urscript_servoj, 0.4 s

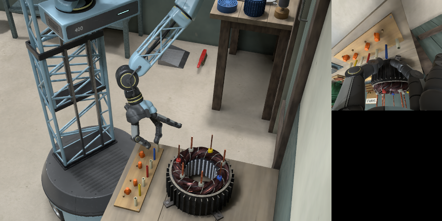R joints -45 79 -43 136 -30 -61 -24, 549 0 906, 45 5 -89, -1 100 5, 18, tips 0 -21 176, 30 124 158, 0 20 178, -30 123 159. Torso joints 759. Base. Camera 1484 -677 2140, -57 46 -68, 62 78 1
servoj([-0.7888, 1.3811, -0.7522, 2.3765, -0.5246, -1.0674, -0.4204])
rq_move(225)
set_thumb([0.000, -0.021, 0.176])
set_index([0.030, 0.124, 0.158])
set_middle([0.000, 0.020, 0.178])
set_ring([-0.030, 0.123, 0.159])
set_torso([0.759])
set_base([0.000, 0.000, 0.0000])

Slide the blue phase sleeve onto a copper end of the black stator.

servoj([-0.7860, 1.3820, -0.7490, 2.3718, -0.5218, -1.0654, -0.4234])
rq_move(224)
set_thumb([0.000, -0.022, 0.176])
set_index([0.030, 0.125, 0.157])
set_ring([-0.030, 0.126, 0.156])
